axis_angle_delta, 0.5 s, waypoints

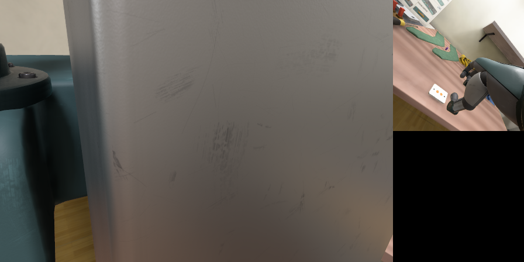R 112 -497 90, 2 -29 -96, 7 -95 29, 30, tips 16 16 107, 16 78 108, 6 43 74. Base. Camera -191 125 428, 80 -48 -36, -50 -87 6

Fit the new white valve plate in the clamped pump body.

position: 1.0 -2.3 -9.2; rotation: 1.00 0.06 0.02 17.1; gripper: 3.0; thumb: 0.1 0.0 0.0; index: 0.0 0.0 0.0; middle: 0.0 0.0 0.0
base: 0.0 0.0 0.0
